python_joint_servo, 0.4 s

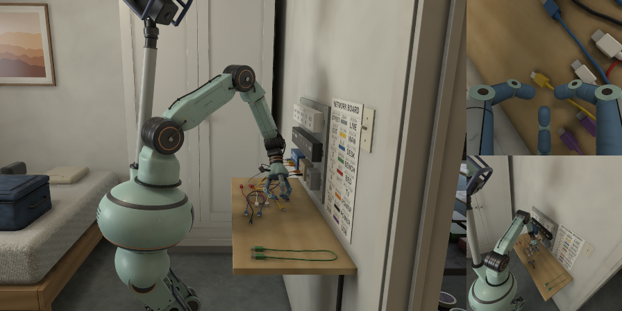R joints -18 46 97 -40 56 -31, 454 30 839, -10 -55 -83, 14 81 -56, 28, tips 0 -22 133, 19 12 132, -19 11 133. Torso joints 285. Base. Camera -144 -1226 1344, 29 93 -23, 96 -30 1
arm.servo_j([-0.321, 0.805, 1.688, -0.693, 0.973, -0.544])
arm.gripper.move(0.028)
arm.move_thumb(0.000, -0.022, 0.133)
arm.move_index(0.019, 0.012, 0.132)
arm.move_middle(-0.019, 0.011, 0.133)
torso.move(0.285)
base.move(0.000, 0.000, 0.000)

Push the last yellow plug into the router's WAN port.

arm.servo_j([-0.294, 0.756, 1.778, -0.722, 0.839, -0.602])
arm.move_thumb(0.000, -0.021, 0.132)
arm.move_index(0.020, 0.011, 0.133)
arm.move_middle(-0.020, 0.012, 0.132)
